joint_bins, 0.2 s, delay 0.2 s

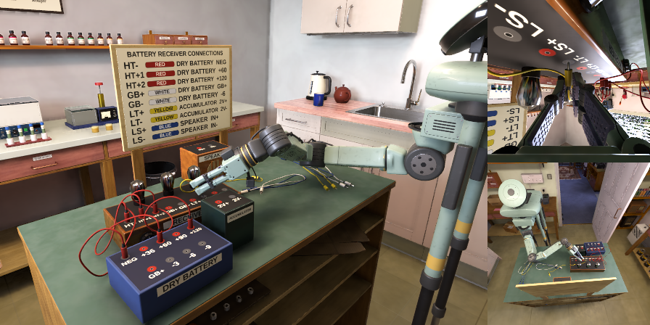R joints -14 81 -68 101 34 -82 56, 613 595 111, 57 64 -52, -75 66 0, 11. Torso joints 606. Base. Camera -72 1071 482, 68 -64 -35, -68 -73 1

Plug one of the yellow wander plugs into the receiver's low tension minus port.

121 135 136 112 152 115 117 18 128 128 128 128
